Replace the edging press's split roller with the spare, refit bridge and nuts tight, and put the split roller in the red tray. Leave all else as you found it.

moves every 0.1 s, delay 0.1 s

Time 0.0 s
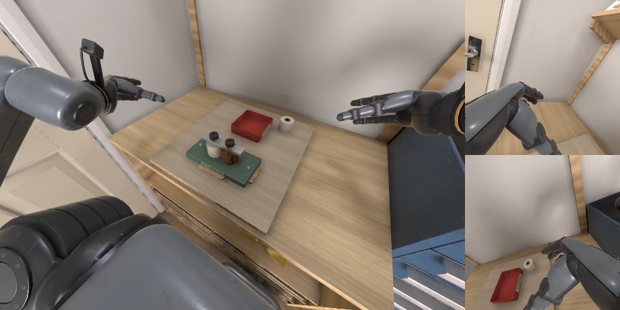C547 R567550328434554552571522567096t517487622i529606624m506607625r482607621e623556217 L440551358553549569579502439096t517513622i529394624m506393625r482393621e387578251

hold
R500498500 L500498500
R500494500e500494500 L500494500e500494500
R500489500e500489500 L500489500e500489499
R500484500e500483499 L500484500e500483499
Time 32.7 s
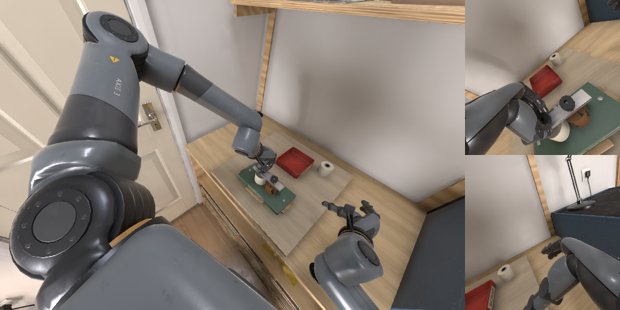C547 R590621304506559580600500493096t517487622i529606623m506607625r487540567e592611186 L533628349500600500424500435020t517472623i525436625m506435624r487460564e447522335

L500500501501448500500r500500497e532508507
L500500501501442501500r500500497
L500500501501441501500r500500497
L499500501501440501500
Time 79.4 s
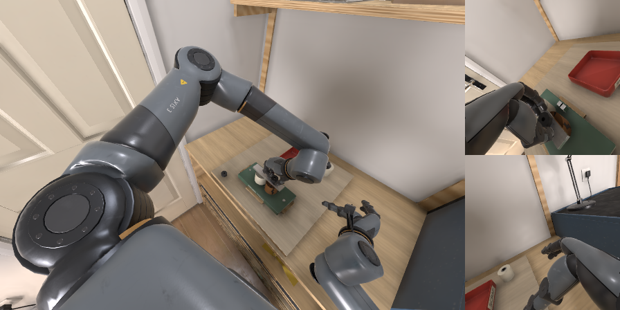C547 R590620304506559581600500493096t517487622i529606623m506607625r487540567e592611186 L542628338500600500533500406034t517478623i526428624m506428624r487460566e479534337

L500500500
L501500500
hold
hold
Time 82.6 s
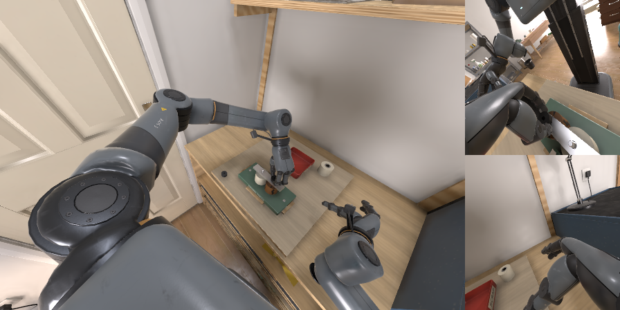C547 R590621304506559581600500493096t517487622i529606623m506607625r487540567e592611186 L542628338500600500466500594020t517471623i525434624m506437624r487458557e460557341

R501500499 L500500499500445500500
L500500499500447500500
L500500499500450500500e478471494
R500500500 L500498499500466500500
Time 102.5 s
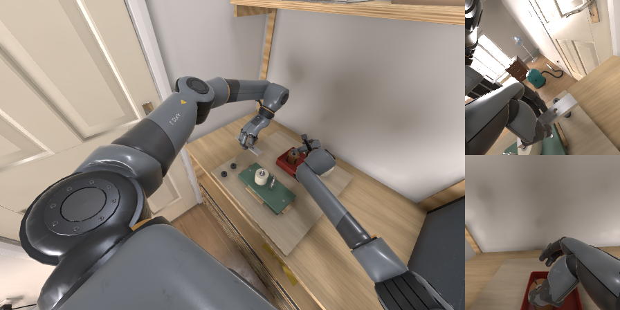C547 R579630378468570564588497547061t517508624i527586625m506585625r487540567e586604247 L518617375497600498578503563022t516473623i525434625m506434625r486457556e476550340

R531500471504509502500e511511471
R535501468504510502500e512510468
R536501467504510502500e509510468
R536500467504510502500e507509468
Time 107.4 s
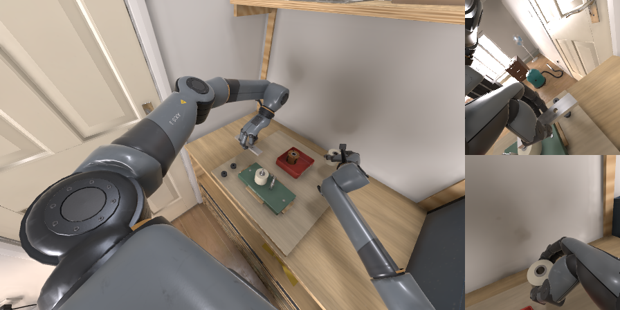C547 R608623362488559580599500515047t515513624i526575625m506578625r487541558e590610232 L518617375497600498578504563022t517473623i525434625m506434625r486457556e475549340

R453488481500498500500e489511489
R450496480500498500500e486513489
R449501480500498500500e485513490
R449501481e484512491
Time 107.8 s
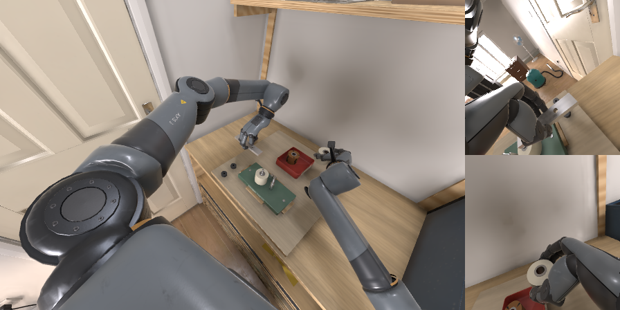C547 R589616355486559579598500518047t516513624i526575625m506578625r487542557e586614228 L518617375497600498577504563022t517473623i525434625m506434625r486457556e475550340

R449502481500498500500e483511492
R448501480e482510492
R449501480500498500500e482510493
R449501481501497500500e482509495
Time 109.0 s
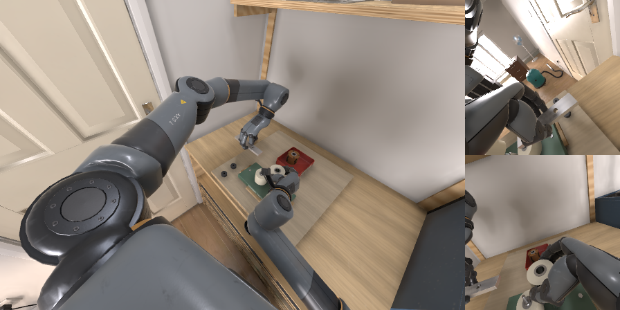C547 R541620336482559579597500523047t517513624i526575625m506578624r486543556e569623221 L518617375497600498578504563022t517473623i525434625m506434625r486457556e475550340

R500504501498499500500
R500511502496500500500
R500515501497500500500
R500516500 Lt501476492i499513496
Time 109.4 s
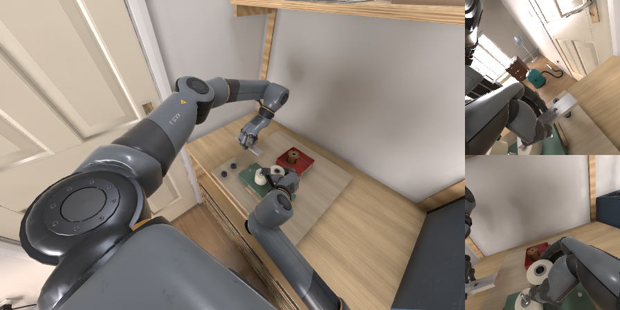C547 R541622337481561577597500524047t518513624i526575625m506578624r486543556e569623222 L518617375497600498578503563022t517473623i525434625m506434625r486457556e475550340

R500512499
R500509499
R500507499
R500506500
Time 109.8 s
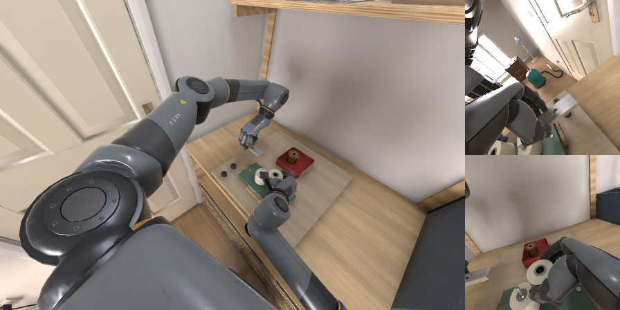C547 R541628337481562576597500524047t518513624i526575625m506578624r486543556e569623220 L518617375497600498578503563022t516473623i525434625m506434625r486457556e475550340

Rt503533492
hold
hold
R500509499e503499500
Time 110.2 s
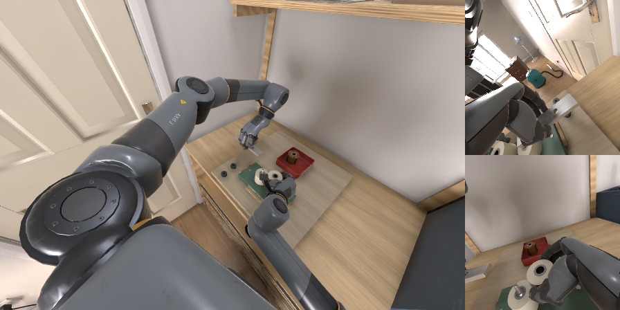C547 R541630337481562576597500524047t517513624i526575625m506578624r486543556e568623220 L518617375497600498577503563022t516473623i525434625m506434625r486457556e475550340

R500518499e503500498
R500522500e501500496
R500521500e500500496
R500518499e500500497
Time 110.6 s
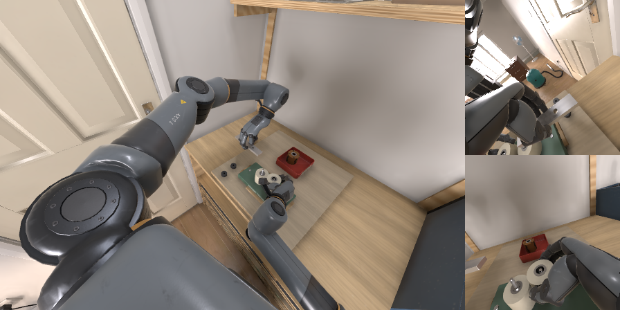C547 R541636337481562576597500524047t517513624i526575625m506578624r486543556e569623219 L518617375497600498578503563022t516473623i525434625m506434625r486457556e475550340

R500512500e500501499
R500505500 Lt504476492m500513494
hold
hold
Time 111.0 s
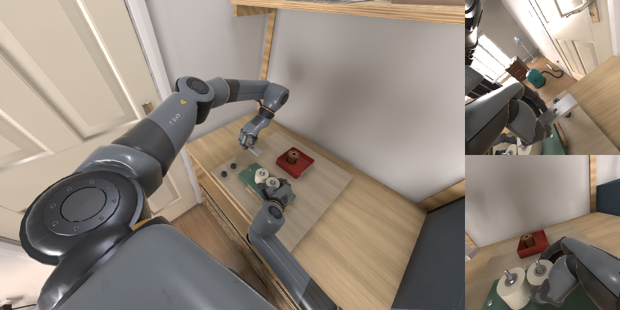C547 R541641337481561577597500524047t517513624i526575625m506578624r486543556e569623218 L518617375497600498578503563022t516473623i525434625m506434625r486457556e475550340

hold
R500502500t502525495i499486497m500487496
Rt501509499i500495499m500496499
Rt500499500i500501500m500501500 L500500500500501500500
Rt500499500i500501500m500501500
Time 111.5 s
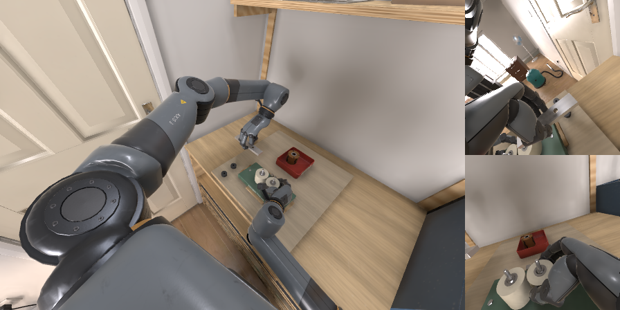C547 R541641337481561577597500524048t517512623i526575625m506578624r486543556e569623218 L518617376497600498578503563022t517473623i525434625m506435624r486457556e475550340

Rt500499500i500502500m500502500
R500500499t500499500i500502500m500502500
R502493491t500496500i501507500m500506500r500499502 L500499500
R506484481t500491500i501511500m500510500r500499505 L501499498
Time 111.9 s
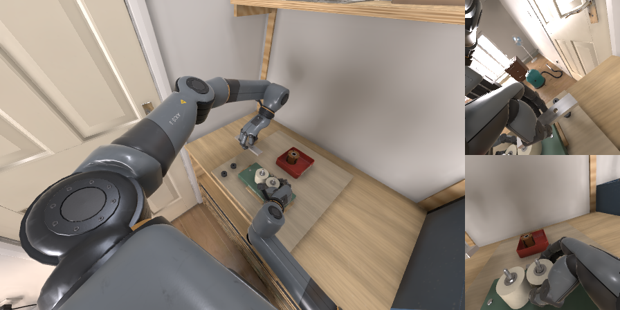C547 R541642337481562576597500524053t517510623i526578625m506581624r486543556e569624218 L518617375497600498578503562022t517473623i525434625m506435624r486457556e475549340

R510478472500501500500t500488500i501515500m500514500r500499505 L505500490500499500500
R515475467500502500500t500489500i501513500m500513500r500499505e512498474 L509502480
R526477469501504500500t500494500m500507500r500499505e516496472 L515504470
R536482472501506500500r500499504e516494472 L519505462
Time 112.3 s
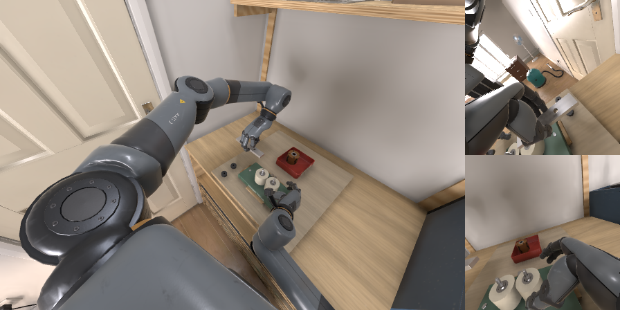C547 R546633326482562577597501522080t517498624i528594625m506595624r487542562e573623209 L520618371497600498578504563022t517473623i525434625m506435624r486457556e475549340

R543486475501508500500r500499503e515493472 L522506458
R546487477501509500500e514491473 L521506457
R547488479501509500500e513490475 L520505459
R546488479501509499500r500500501e512490475 L518505462
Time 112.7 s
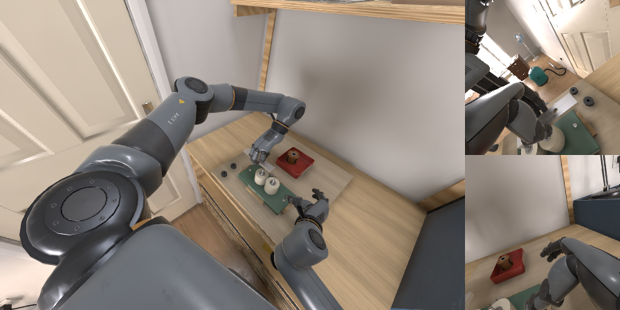C547 R563626315490561579599501512085t517496624i528597625m506597624r487540566e580620196 L528621354497600498578503563022t517473623i525434625m506435624r486457556e475550340

R545489479501509499500e511489476 L513506472
R543490480501509500500e510489478 L508507483
R534492484501507500500e507491483 L504505493
R523494489501505500500e504494489
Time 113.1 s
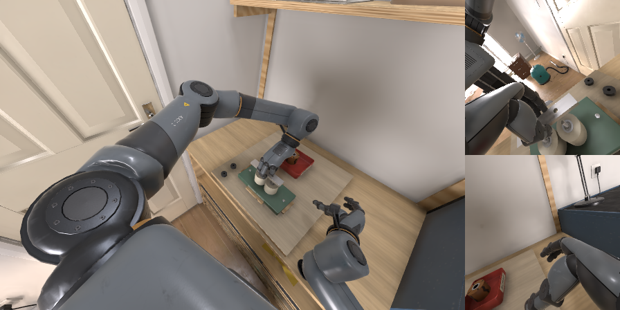C547 R583622306500559580600500499085t517496624i528597625m506597624r487540567e585615186 L534623342497600498578503563022t517473623i525434625m506435624r486457556e478552339

R512496495
L499499500
R500500500
hold
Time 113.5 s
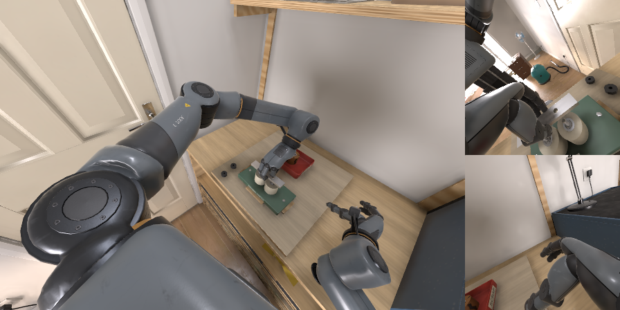C547 R590620303504559581600501495085t517496624i528597625m506597624r487540567e586613182 L535624341497600498577504563022t517473623i525434625m506435624r486457556e478552339

hold
hold
L505502504500502500500
L509505507
L508506505500502500500
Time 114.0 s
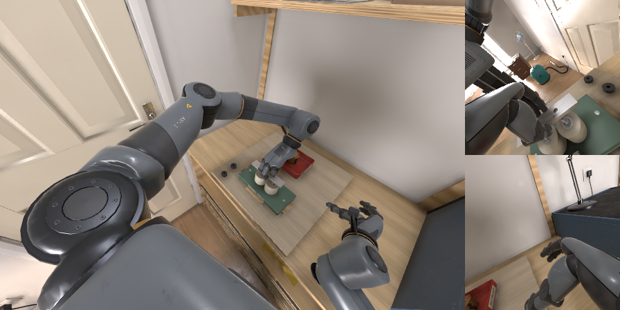C547 R590620303504559581600500495085t517496624i528597625m506597624r487540567e586614183 L536625342497600497579504562022t517473623i525434625m506435624r486457556e480552339

R501500499 L504506503
L501506501
R499499500 L499506500t502476492m500512495
hold
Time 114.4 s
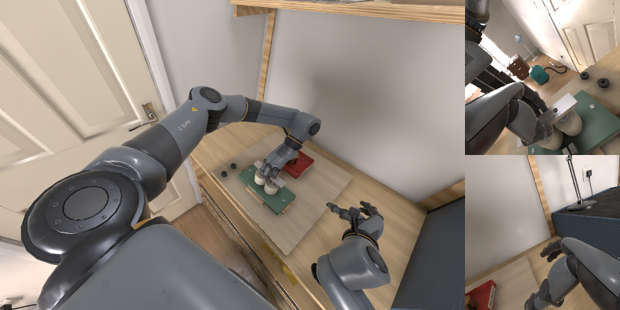C547 R590620303504559581600501495085t517496624i528597625m506597624r487540567e586613182 L538627343497600497579504561022t517473623i525434624m506435624r486457556e483554338

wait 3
L500502500
L499502501
hold
hold
L498502500
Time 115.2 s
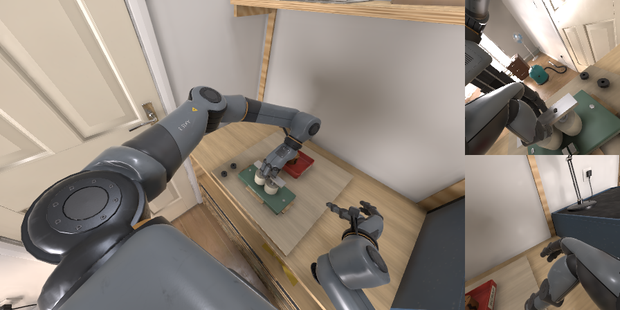C547 R590620303504559581600501495085t517496624i528597625m506597624r487540567e586614183 L538627344497600498579504561022t517473623i525435624m506435624r486457556e483554338

L498502499
hold
L501500498
L502499498
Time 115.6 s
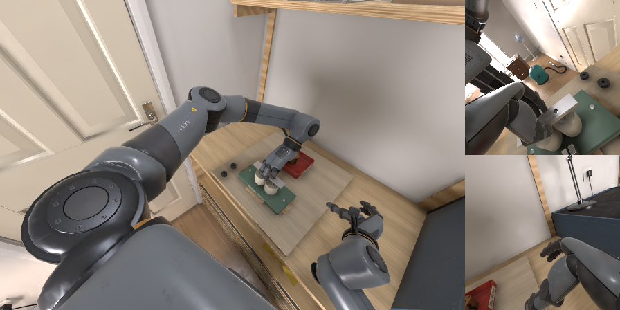C547 R590620303504559581600501495085t517496624i528597625m506597624r487540567e586614182 L537628343497600498579504561022t516473623i525435624m506435624r486457556e482554338

L502499499
L502499501
hold
R500501499 L501499502
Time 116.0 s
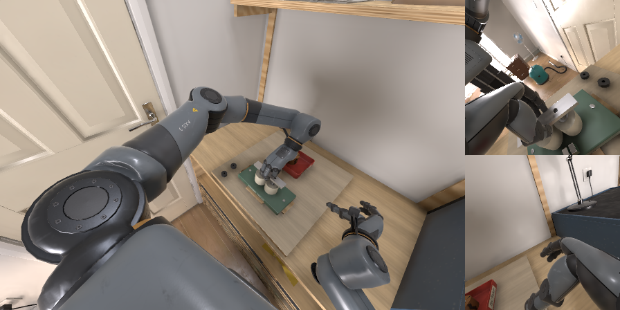C547 R590619303504559581600500495085t517496624i528597625m506597624r487540567e586614183 L538628343497600497579504561022t517473623i525434625m506435624r486457556e483555338

hold
L500499502
L500500502
L500500501
L500501500
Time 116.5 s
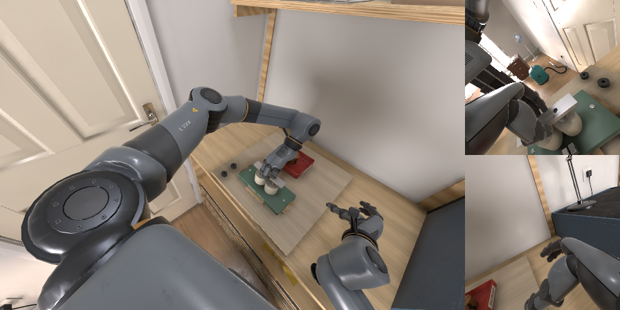C547 R590620303504559581600500495085t517496624i528597625m506597624r487540567e586614183 L538628343497600497579504561022t517473623i525434625m506434624r486457556e483555338

hold
R500500501 L500501501
hold
hold
hold
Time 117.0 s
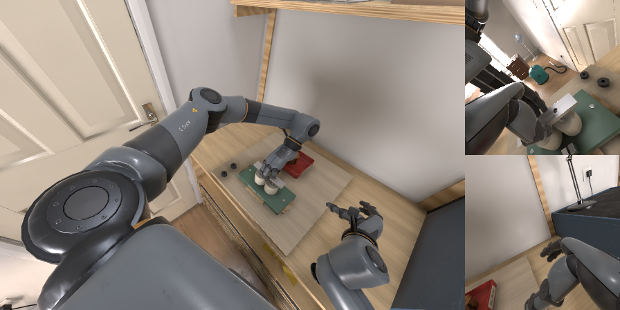C547 R590620303504559581600500495085t517496624i528597625m506597624r487540567e586614183 L538628343497600498579504561022t517473623i525434625m506435624r486457556e483555338

L500506500
L500512500
L501512500
L501508500
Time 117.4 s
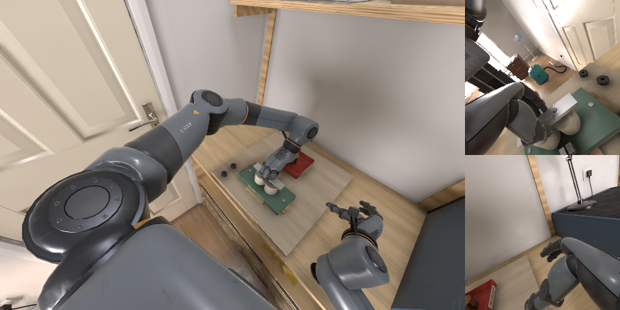C547 R590620303504559581600501495085t517496624i528597625m506597624r487540567e586614183 L538631343497600498579504561022t517473623i525434625m506435624r486457556e483556337

L500505500
L500502500
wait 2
Lt501487497i500507499m500506498
Lt500501500i500501500m500501500
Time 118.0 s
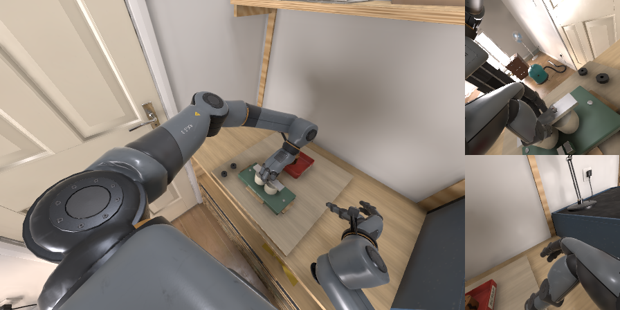C547 R590620303504559581600501495085t517496624i528597625m506597624r487540567e586614183 L538633343497600498579503561023t517473623i525434625m506434624r486457556e484557337

Li500499500m500499500
L500499500t500501500i500499500m500499500
L500489500501499499500t500501500i500498500m500498500
L499477500502496498500t500502500i500497500m500497500
L495468504502487498500t500508500i501492500m500492500r500502504e481481506
